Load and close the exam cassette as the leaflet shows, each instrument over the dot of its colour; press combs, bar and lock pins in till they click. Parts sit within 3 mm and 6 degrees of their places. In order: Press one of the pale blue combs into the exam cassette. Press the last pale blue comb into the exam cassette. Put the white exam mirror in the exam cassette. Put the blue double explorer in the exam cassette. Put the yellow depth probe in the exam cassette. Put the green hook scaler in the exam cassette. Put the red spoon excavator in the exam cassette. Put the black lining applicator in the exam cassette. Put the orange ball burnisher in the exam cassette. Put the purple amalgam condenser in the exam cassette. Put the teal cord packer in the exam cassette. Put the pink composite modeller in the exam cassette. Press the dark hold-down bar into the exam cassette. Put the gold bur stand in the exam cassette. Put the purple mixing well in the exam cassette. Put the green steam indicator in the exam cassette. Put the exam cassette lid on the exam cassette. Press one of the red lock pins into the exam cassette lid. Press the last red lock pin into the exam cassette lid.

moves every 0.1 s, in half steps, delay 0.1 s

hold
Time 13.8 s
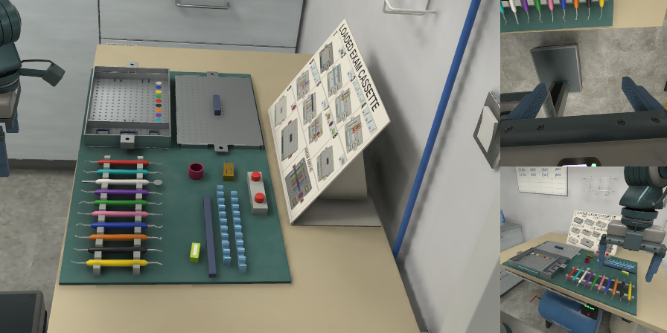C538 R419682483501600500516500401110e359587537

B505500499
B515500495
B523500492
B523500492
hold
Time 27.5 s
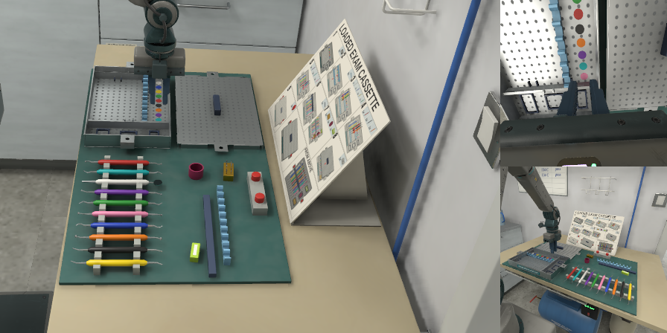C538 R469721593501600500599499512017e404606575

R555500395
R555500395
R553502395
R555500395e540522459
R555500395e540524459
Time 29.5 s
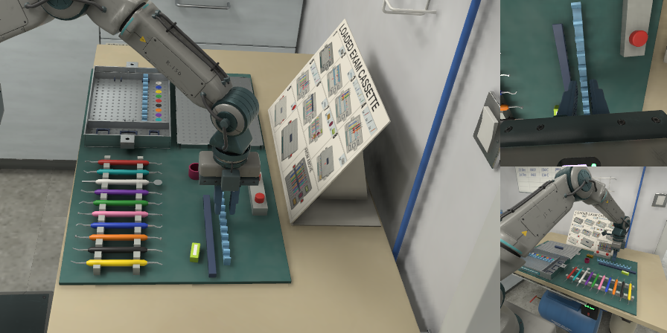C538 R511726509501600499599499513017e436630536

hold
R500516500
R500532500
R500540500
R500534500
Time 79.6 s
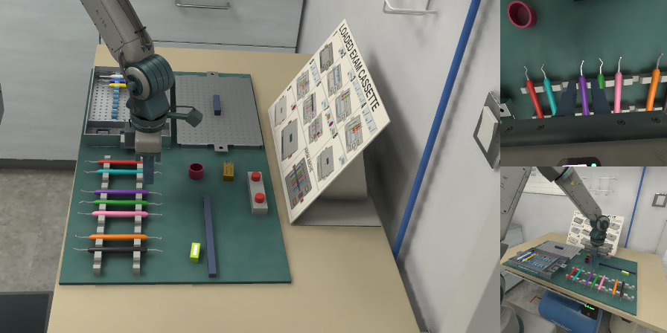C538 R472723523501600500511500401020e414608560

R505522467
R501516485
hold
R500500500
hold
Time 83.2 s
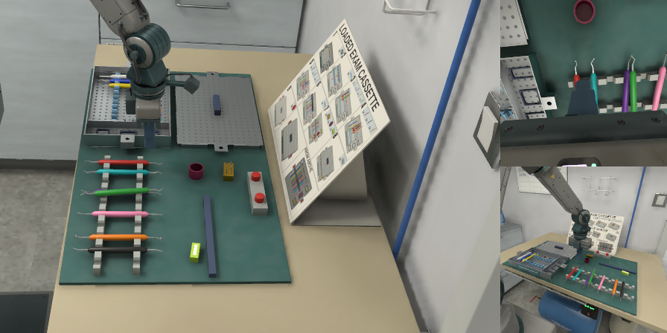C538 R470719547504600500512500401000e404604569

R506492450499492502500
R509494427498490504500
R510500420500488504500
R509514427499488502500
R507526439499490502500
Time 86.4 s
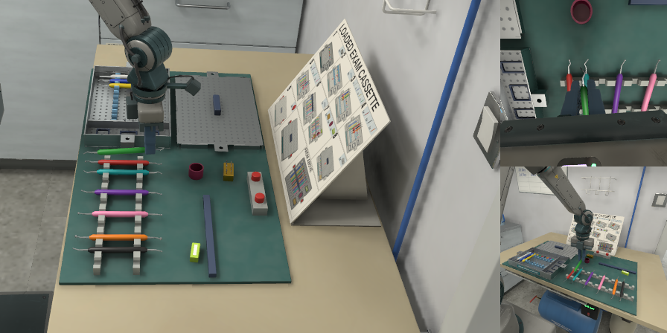C538 R470719546503600500521499402010e406604567

R485500608502502496500e467498546
R487500609502504496500e468500542
R487500609502504496500
R487500609502504496500
R487500609502504496500
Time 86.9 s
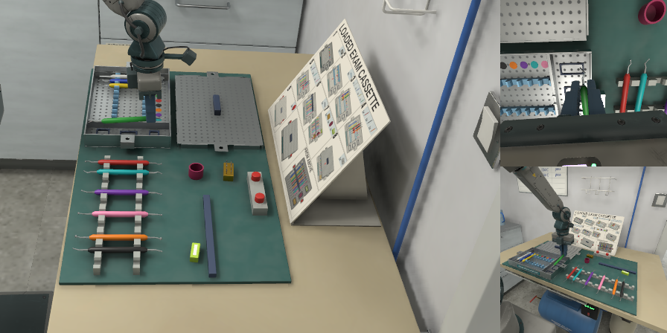C538 R467718574507600501518499402010e397603578

R485500608502504496500
R487500609502504496500
R488500608e473518551
R489502601501504498500
R488504594502504496500
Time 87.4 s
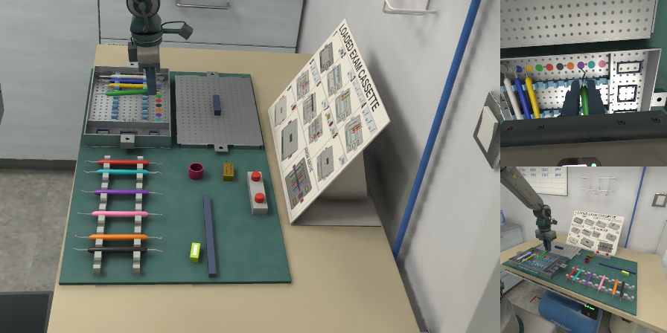C538 R464718603509600501515500401010e390606590

R490506580
R493510565501502498500
R494514548
R494516535501500498500
R498510519
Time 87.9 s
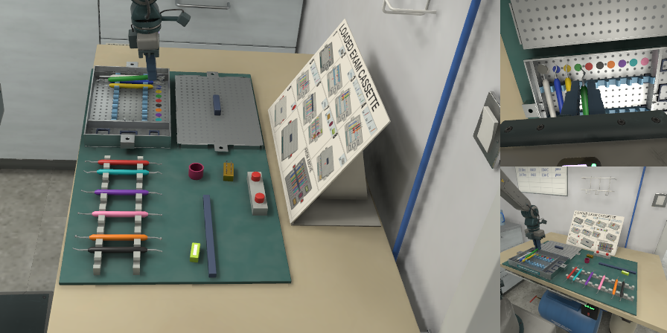C538 R462721620511599501512500401010e387611600

R499504506
hold
hold
R498514499
R498530499499502502500
R501534498
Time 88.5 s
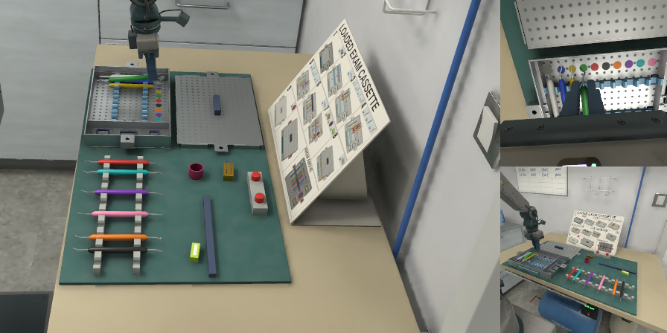C538 R461723622512599502512500401010e387612601

R503528499
R501520498
R498514499
hold
R500502500
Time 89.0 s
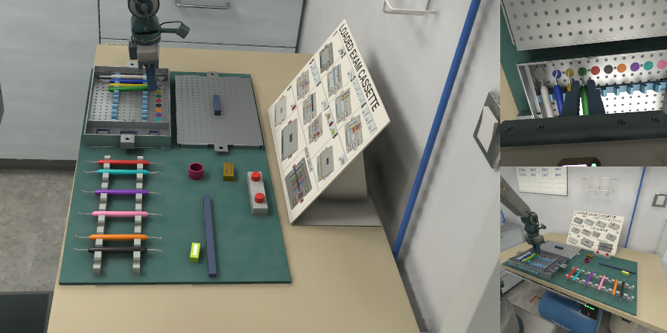C538 R462730622511599501512500401010e390615603

hold
R500500500
R500500500500500500510
hold
hold
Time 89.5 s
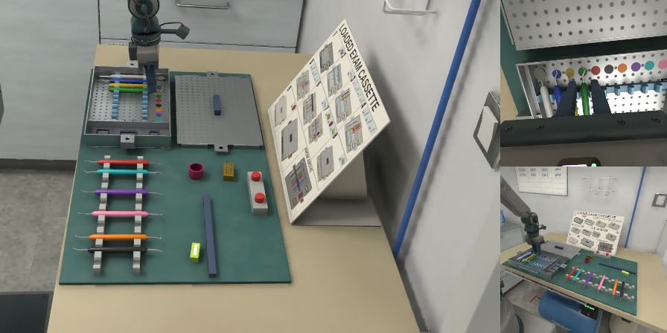C538 R461730622511599501512500401020e390616603

hold
R501496498
R501474489
R502454477
R505456443499500502500e493468468
R510472410498498504500e508470460
R514486389499500506500e520474450
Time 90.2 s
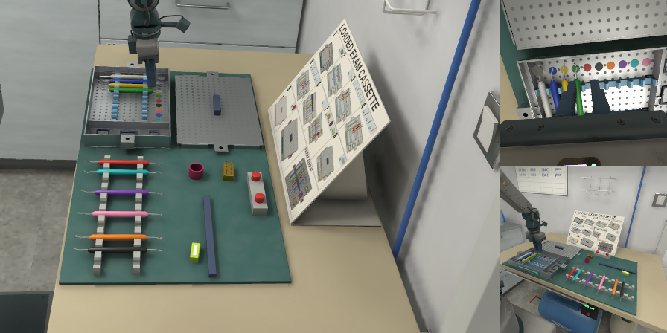C538 R462724619511599501512500401020e388611599

R514492383499500506500e525478448
R513496382e529482450
R512500384500500504500e530486452
R513500382499500506500
R514500383497500505500
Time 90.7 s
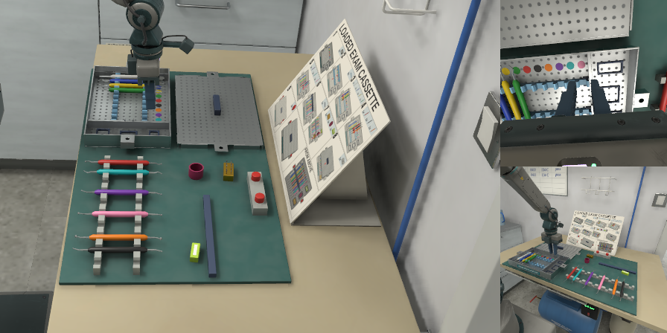C538 R465721587507600501512500401020e395606586

R514502389497500505500
R510506396
R509508409500500504500
R508512424
R507518444499500502500
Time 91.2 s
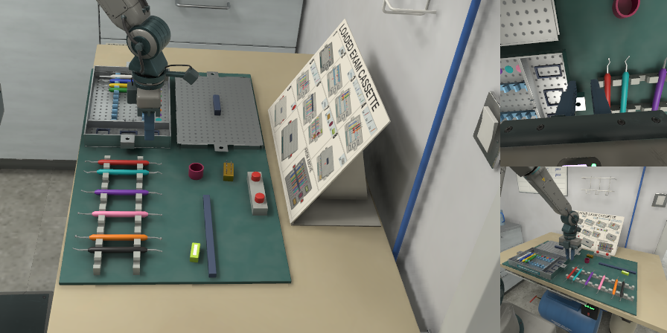C538 R468722561503600500512500401020e403605574

R505522462
R502516481
hold
hold
hold
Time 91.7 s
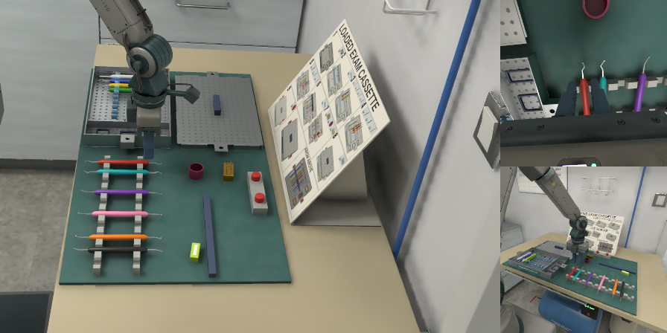C538 R469726550501600500512500401020e408607571

hold
R500512500
R500524500e515514510
R500528500
R500524500
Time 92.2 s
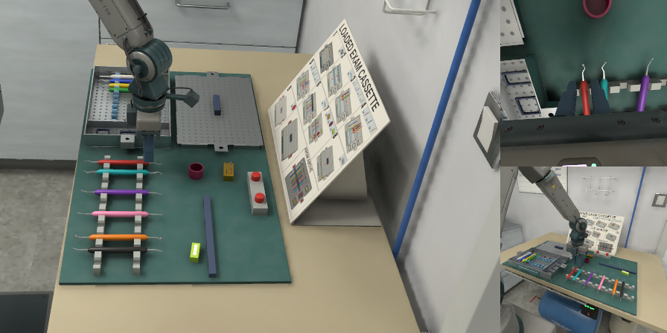C538 R469729550501600500512499401020e410608572

R500520500500498500500
R500514500
R500508500
hold
hold
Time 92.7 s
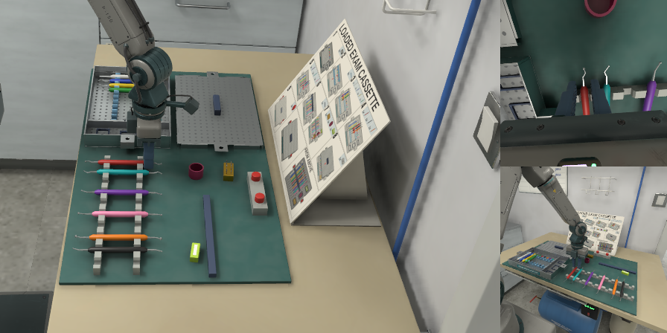C538 R469733550501600499513499401020e412610572

hold
R500500500500500500480
hold
hold
hold
R499484502
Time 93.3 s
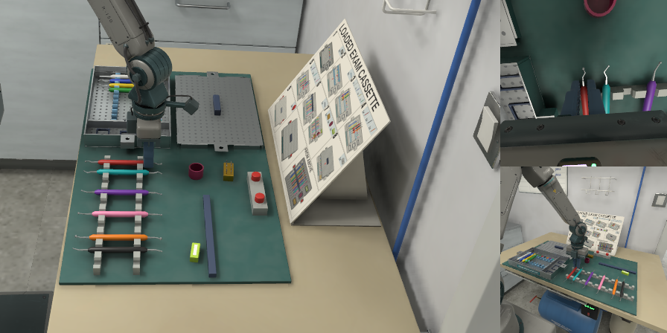C538 R469733550501600500513499401010e412610572

R501458503
R498440523
R494438555501500498500
R491450587500500496500
R488468603500500496500
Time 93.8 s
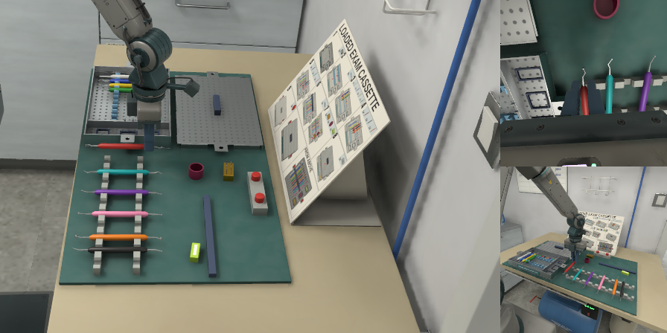C538 R468723555502600500513500401010e405605573

R486486611500500496500e459496544
R487496614501500494500e463504549
R488500616501500494500
R486500616503500495500
R489500610502500496500
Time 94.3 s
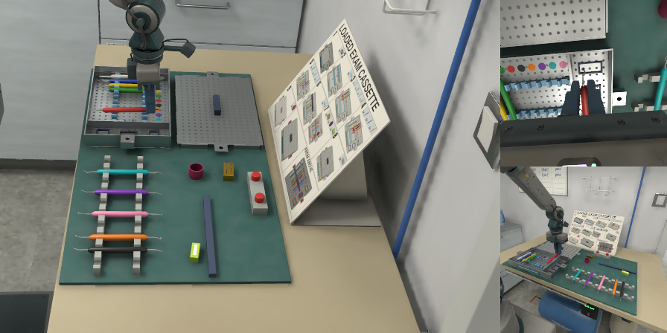C538 R465718584507600500513499401010e394604584

R488502603502500496500
R490506595502500496500
R489508582502500496500
R491512565502500496500e485518535
R495516547
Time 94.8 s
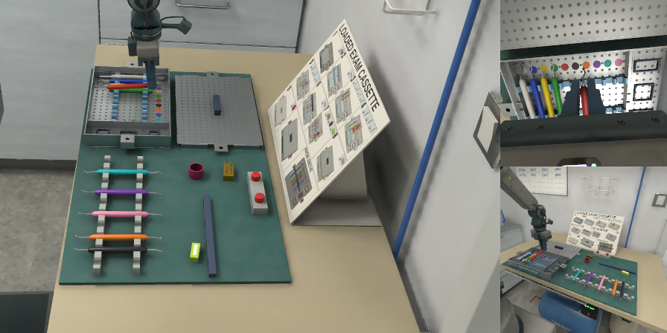C538 R463719610510599501513500401010e389608594

R497514530
hold
R499502502
hold
hold
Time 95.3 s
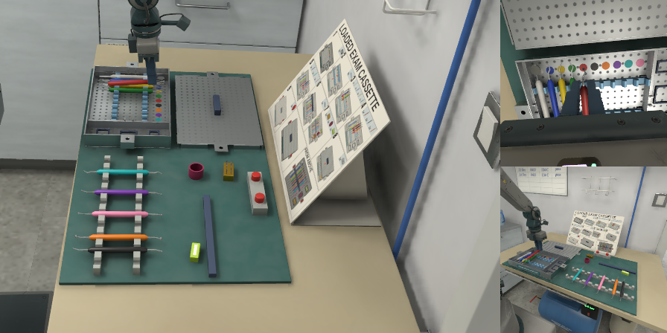C538 R462722617511599502513500401010e388611599

R500514500
R500528500
R501534498
R501528498
R498520499
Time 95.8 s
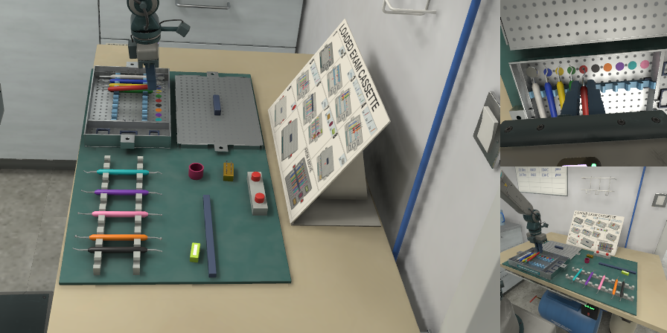C538 R462727617511599501513500401010e390613600

R500512500
R500506500
hold
hold
R500500500500500500510
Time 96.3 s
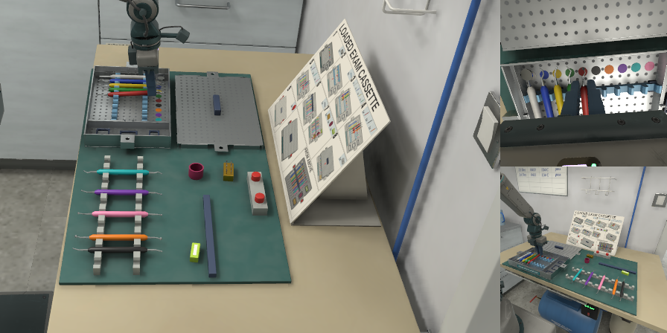C538 R462730617511599502513500401010e391614601

hold
hold
hold
R501496498
R501476489
R503454475
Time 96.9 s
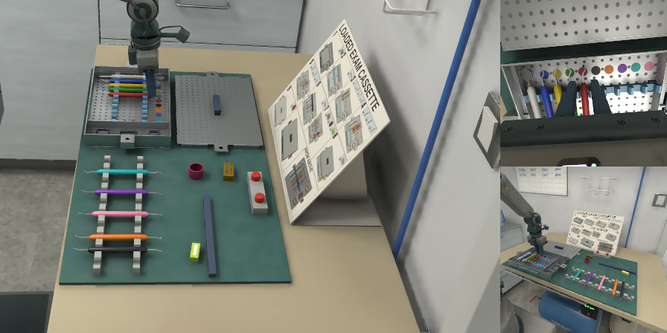C538 R462729616511599502513500401020e391614601

R508454442499500502500
R510470410
R514486389
R514494383499500502500e521480452
R514498383498500504500e526486455
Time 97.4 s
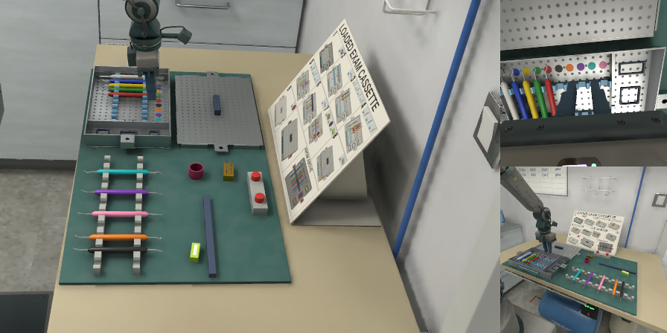C538 R464721600510599501513500401020e391607590

R514500383e529488454
R514498383500500504500e531490450
R513500382e532494453
R514500384
R514500384499500502500
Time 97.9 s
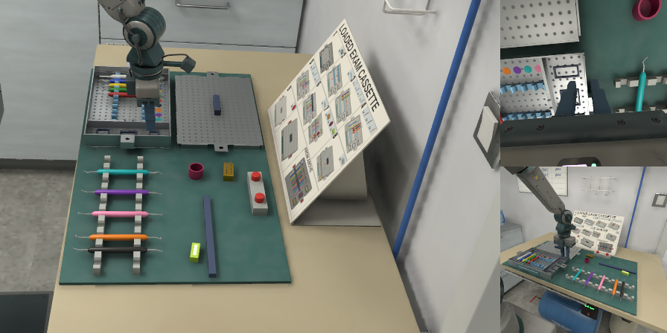C538 R467721569507600501513500401020e399604578

R514500383498500504500
R515500381
R514500383499500502500
R514500383499500502500e538514454
R514500383498500504500e539518457
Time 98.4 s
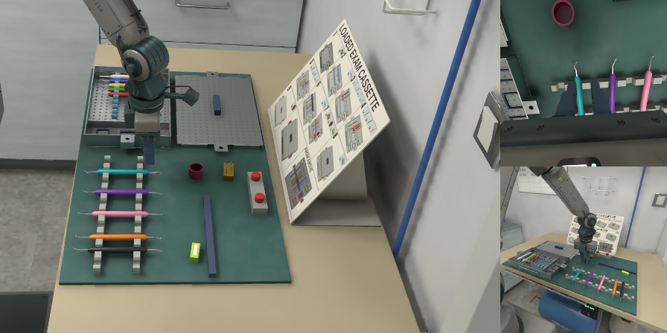C538 R471721536505600500513500401020e407604564

R514500384e539520452
R514500383499502502500e540520446
R514502384501502503500e540524444
R514502389e538526445
R512506397499500502500
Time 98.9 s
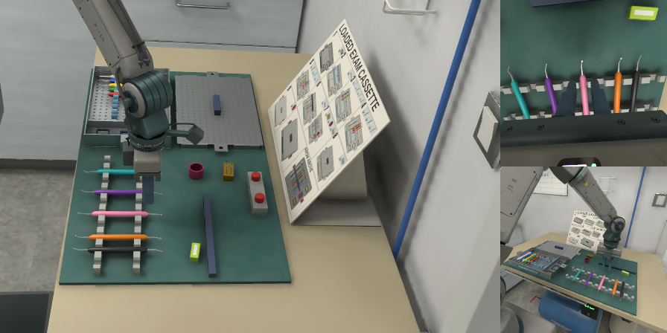C538 R474721506502600500512500401020e418609551

R510508410
R510512425499500502500
R506518445
R504524464
R502516483
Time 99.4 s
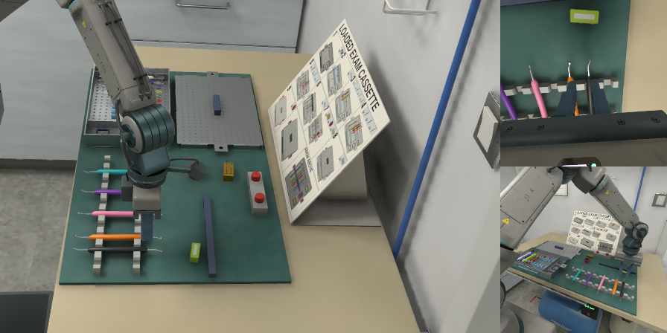C538 R476724486501600500512500401020e425616539

hold
hold
hold
hold
R501512498
R500524500
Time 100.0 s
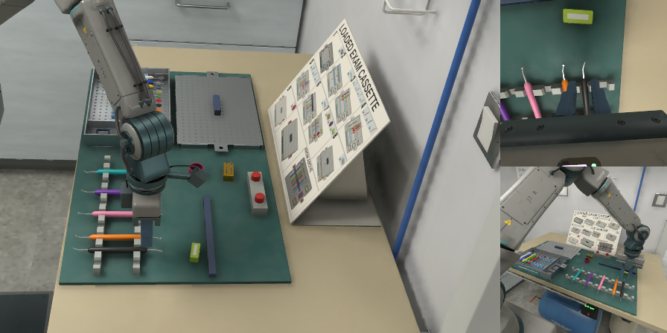C538 R477726485501600500512499401020e426618537

R500528500
R500524500
R500520500
R500516500
hold
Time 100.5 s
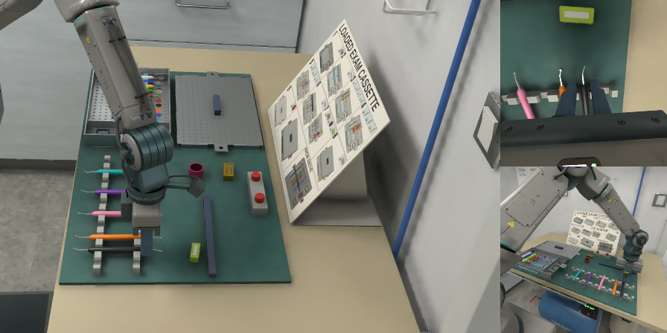C538 R477732484501600500512500401020e429620536

R500502500
hold
hold
R500500500500500500480
hold
hold
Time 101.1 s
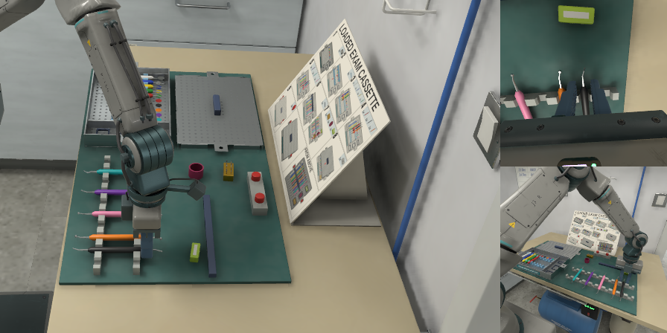C538 R477733484501600500512499401012e429621536

hold
R499486502
R499458502
R498438523
R495436557e461458548
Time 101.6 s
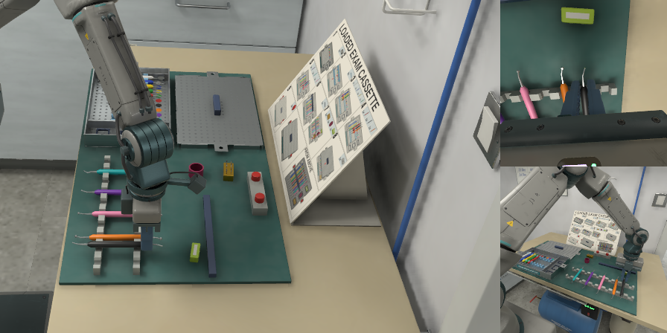C538 R477727485501600499512499401010e428619536

R490452590499500497500e457456561
R486470607e456460563
R486484611501500498500e458466560
R487494614
R486498616501500498500
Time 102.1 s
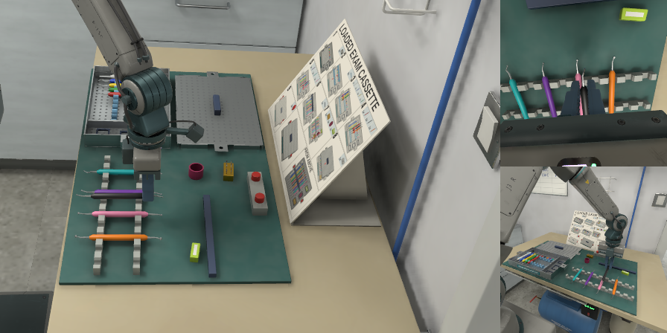C538 R474718509503600500512499401010e417609551

R486500617
R485500615501498498500
R486500616502498496500
R486500616e462490551
R486498616501500498500
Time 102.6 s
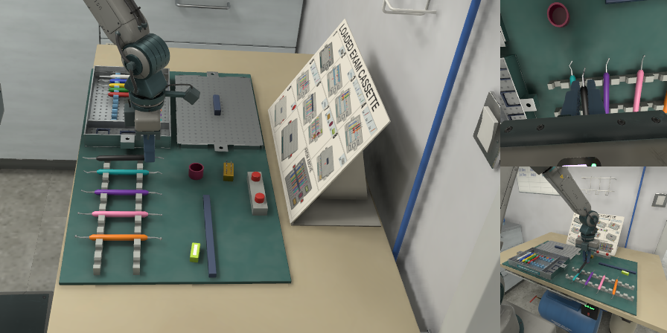C538 R471719536505600500513499401010e407603563

R485500615501500498500
R485500615
R486500616502500496500
R486500616
R486500616501500498500e470508552
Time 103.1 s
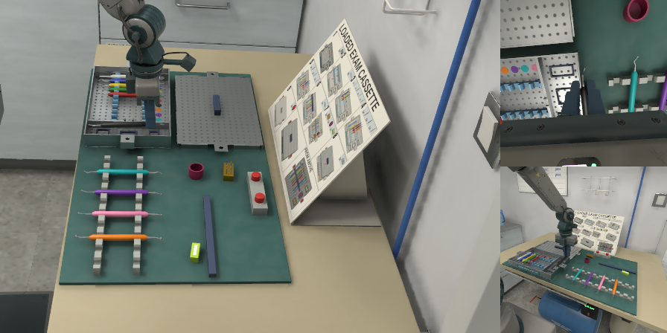C538 R467719570508600501513500401010e398602575

R487500614501500498500
R486502611499500497500
R487502605500500496500
R488504594
R489508582
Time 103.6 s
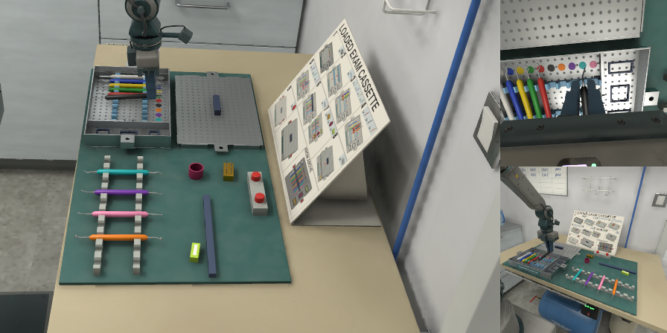C538 R464719598510599501512499401010e391605588

R493512565
R495516547
R498514528
R498508513
R499502502501500498500
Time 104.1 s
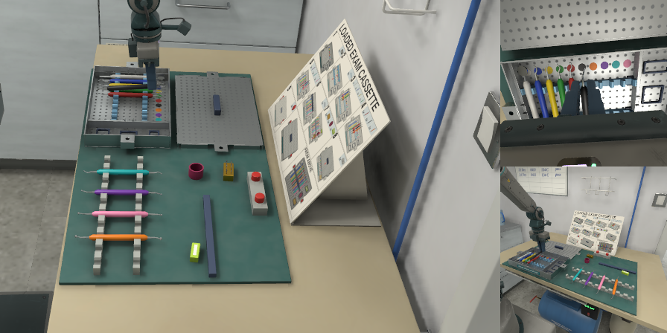C538 R463722611511599501513499401010e389609596

hold
hold
hold
R500514500e505508509
R500528500502500501500e511516514
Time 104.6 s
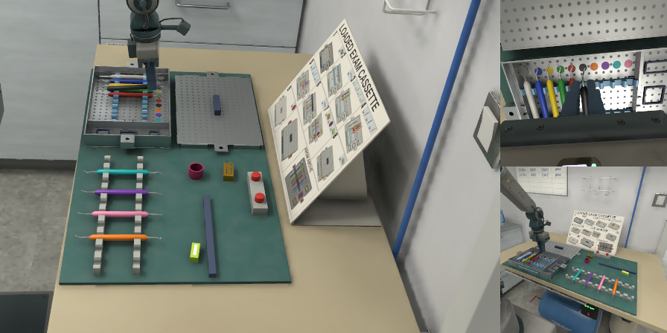C538 R463722611511599501513500401010e389609596

R500534500e514516513
R501528498e514512507
R500520500
R500514500
hold
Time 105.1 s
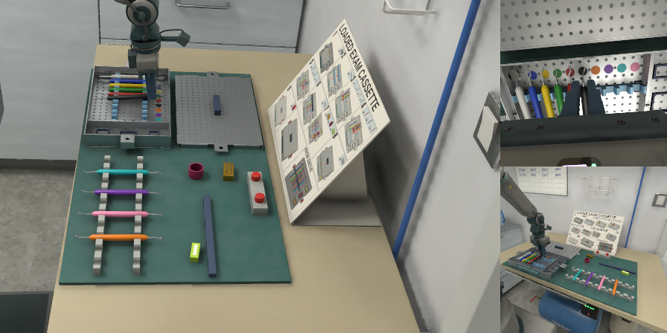C538 R463729611511599502513500401010e392612598

hold
hold
R500500500500500500510
hold
hold
hold
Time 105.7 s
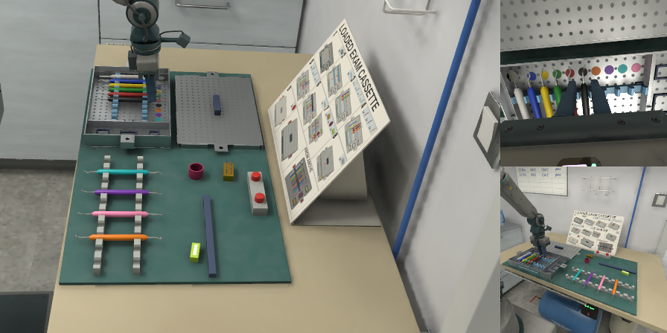C538 R463730611511599502513500401020e393613598

R500486496
R502464487
R506452461499500502500
R508462424
R512480397498500504500
R515490387
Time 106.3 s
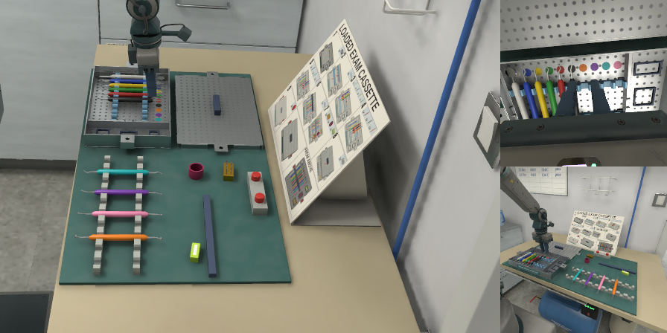C538 R464722604510599501513500401020e391608593

R514494384
R514498383499500502500e527490453
R514500383500500504500e530494457
R514500384
R514500384498500504500
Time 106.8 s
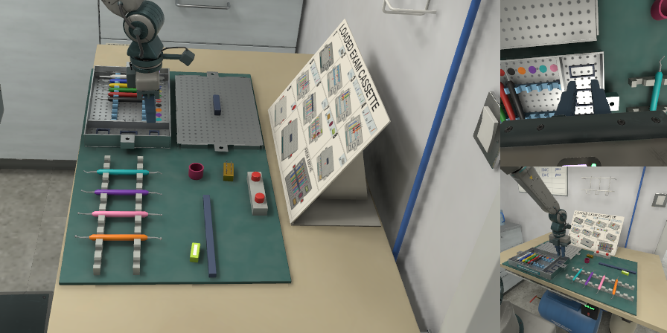C538 R467721574508600501513500401020e398604579

R512500384
R514500384498500504500
R514500383
R514500383499500502500e537512456
R514500384499500502500
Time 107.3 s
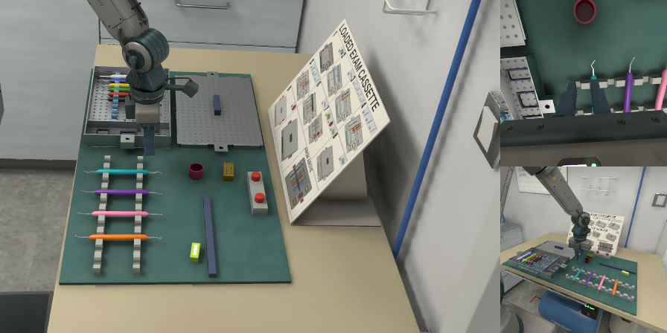C538 R470721543505600500513500401020e406604566

R513500386498500504500
R514500383
R515502387499500502500
R514504393501500503500
R512506406e536528457
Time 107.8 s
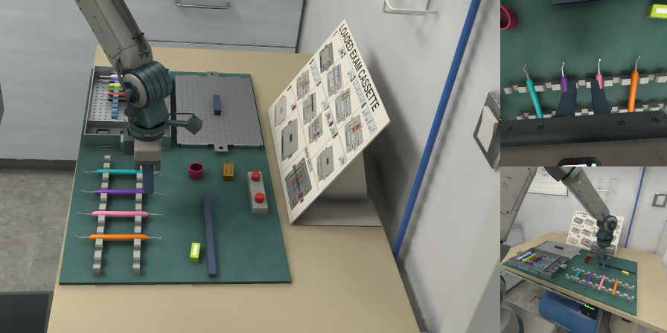C538 R473721513503600500513499401020e416608553

R510510416499500502500e533528465
R506516436e528524469
R504522455e522520473
R503520475e515516483
R503510490e508508493
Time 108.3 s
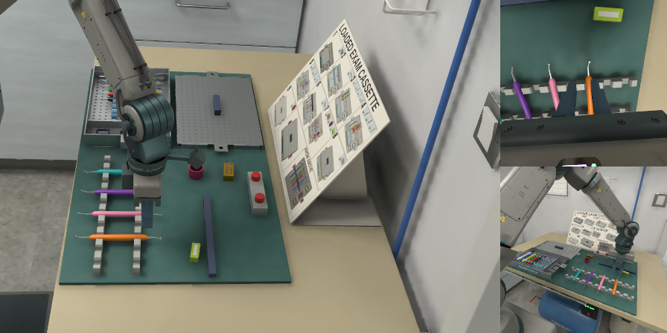C538 R475725494501600500513500401020e424614543

Re503502499
hold
hold
R500512500
R500524500499502502500
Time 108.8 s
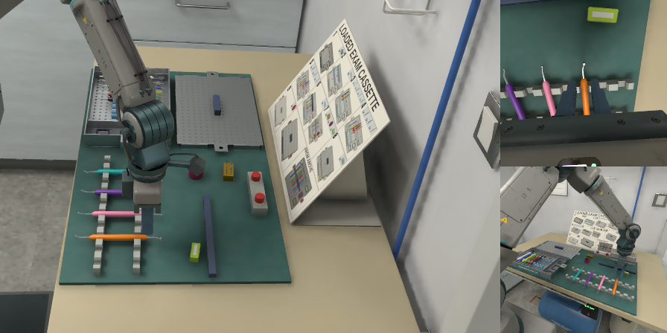C538 R476726493501600500513499401020e425615542

R500528500
R500524500
R498520499
R498516499
hold
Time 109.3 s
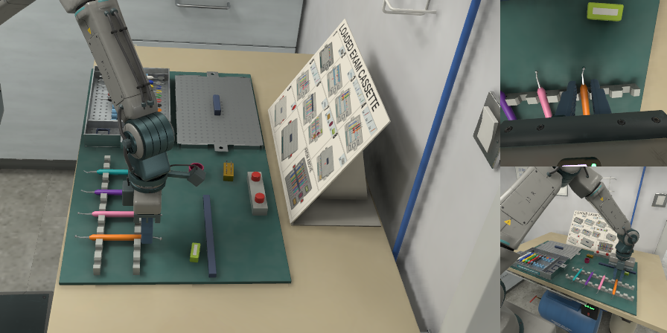C538 R476732493500600499512499401020e427618541

hold
hold
R500500500500500500480
hold
hold
hold
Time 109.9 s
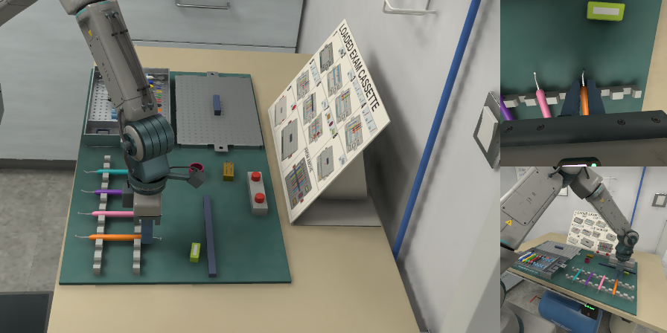C538 R476733492500600499512499401010e428619541

R501486503
R500458504
R498440523501500498500
R494436555
R490452586499500497500
R487470605499500497500
